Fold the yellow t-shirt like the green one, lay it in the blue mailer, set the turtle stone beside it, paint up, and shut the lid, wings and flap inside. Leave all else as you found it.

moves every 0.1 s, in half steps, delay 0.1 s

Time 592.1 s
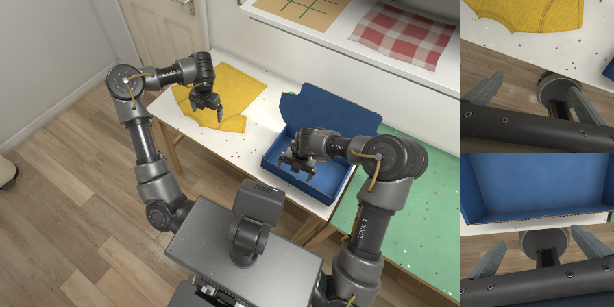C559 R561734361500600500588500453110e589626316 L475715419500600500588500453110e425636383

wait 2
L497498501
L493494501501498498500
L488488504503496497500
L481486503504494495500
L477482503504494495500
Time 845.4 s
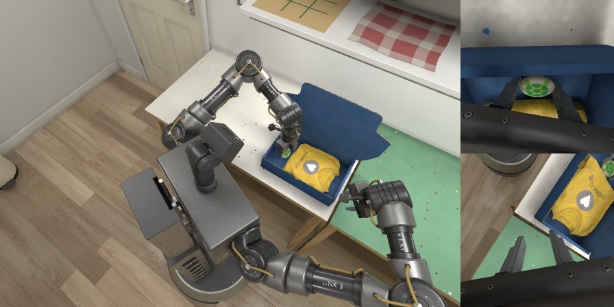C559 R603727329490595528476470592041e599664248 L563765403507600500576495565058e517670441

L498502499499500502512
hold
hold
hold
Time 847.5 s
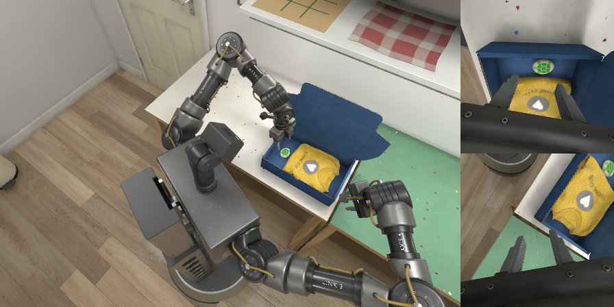C559 R603727329490595528476470592041e599664248 L555738400518598496570490570062e500654446

L497496501500500500497
L500500500
hold
hold
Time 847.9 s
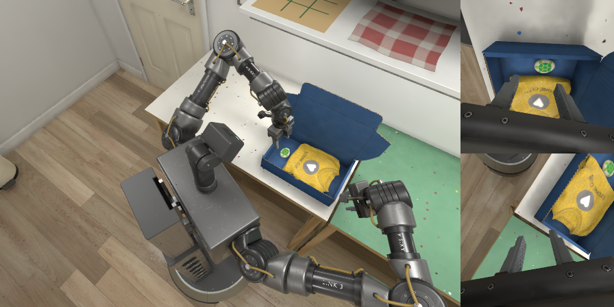C559 R603727329490595528476470592041e599664248 L554737400518598496570490571059e500654446

hold
hold
B496500505
B484500518
B469499535
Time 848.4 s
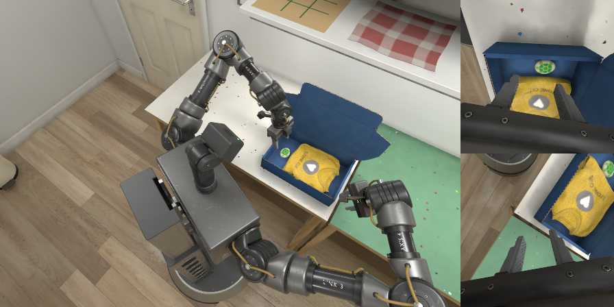C559 R602728330489595528474470592041e598664249 L551738401517598496569491572059e495654445

R491494501 L489494500 B456498550
B448497559
B447497559
B452498553
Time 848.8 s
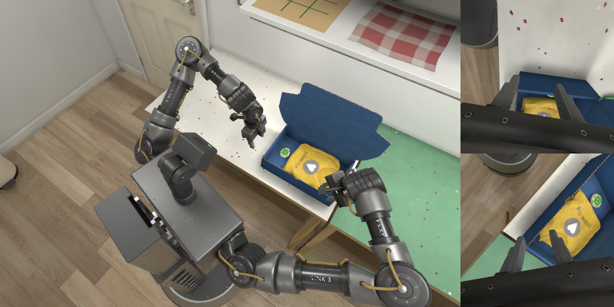C559 R578727340485596526458470586041e592664259 L515737400519598500554490583059e457654435

B464499539
B479499523
R504504502 L506504502
R506504502 L507504503
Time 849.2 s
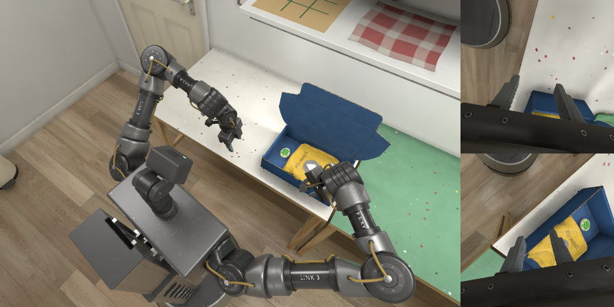C559 R570727342484596525453470583041e588664263 L504737398519598501549490586059e440654428

hold
hold
hold
hold
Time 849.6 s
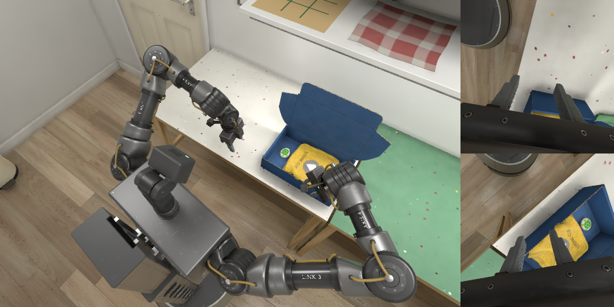C559 R571727342484595525453470583041e588664262 L505737398518598501549490586059e441654428

hold
hold
hold
hold
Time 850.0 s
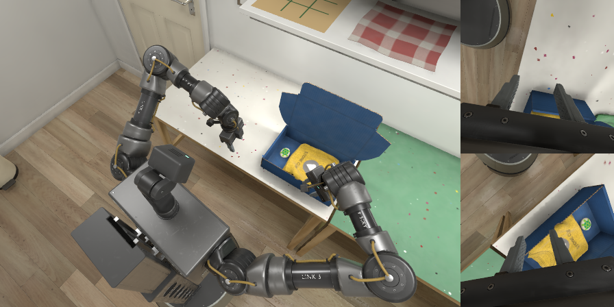C559 R571727342483595525453470583041e588664262 L505737398518598501549490586059e441654428

L507494509498500495500
L514488519493502491500
L518484525490502487500
L519482527488502486497
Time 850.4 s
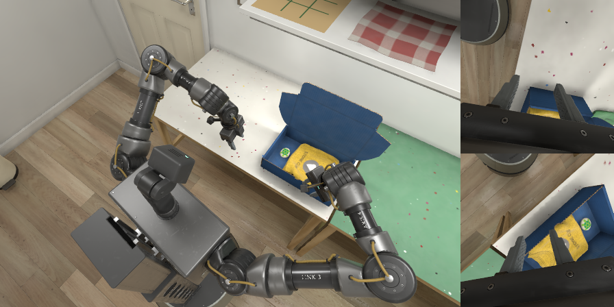C559 R571727342483595525453470583041e588664262 L508735402525597496550491586059e437655431

L523478529487502484497
L526476532488502482500
L528474531486502481500
L530472532486502481500
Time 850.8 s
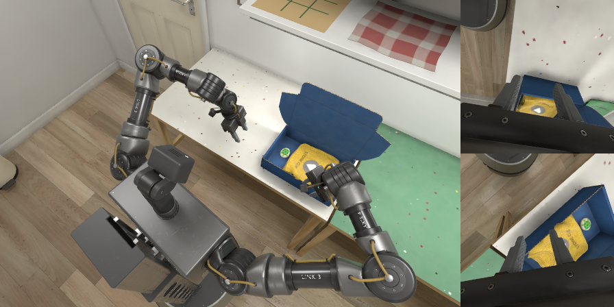C559 R571727342483595525453470583041e588664262 L514730408536592486550493586056e430660436

L533468535485502479500
L533466535483504478497
L536464534484504476500
L536460534484502476500
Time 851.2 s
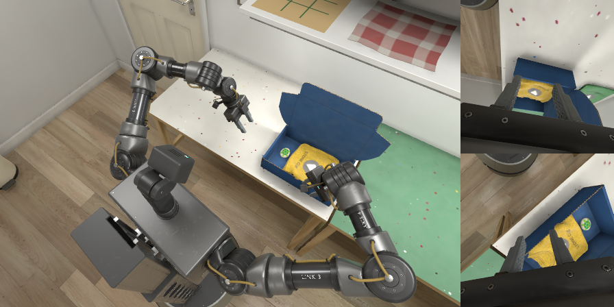C559 R571727342483595525453470583041e588664262 L520724414548585477551495586053e424666440

L537458535482502475500
L538456533482502475497
L540456534482504475500
L539456531482504475500
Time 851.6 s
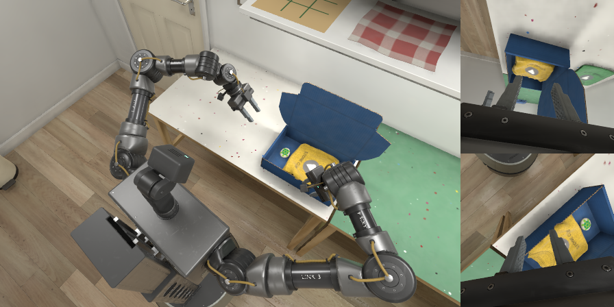C559 R571727342483595525453470583041e588664262 L529714422562570464552497585050e421672444

L539454531482502475500
L540452529480502474496
L544446529481504473500
L548442531482504475500
